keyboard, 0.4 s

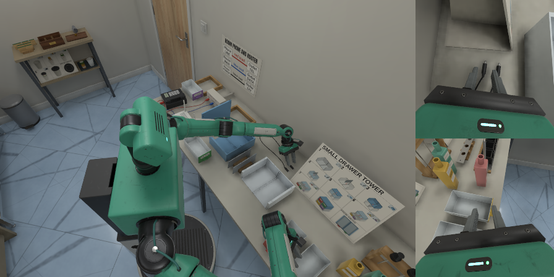R 342 1008 185, 50 71 -49, -59 -13 -80, 32. L 492 1151 744, 27 82 -51, -89 0 -46, 32. Base. Camera 1190, -1 77 63, 100 2 0

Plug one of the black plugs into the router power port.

L> d6 f20 s9
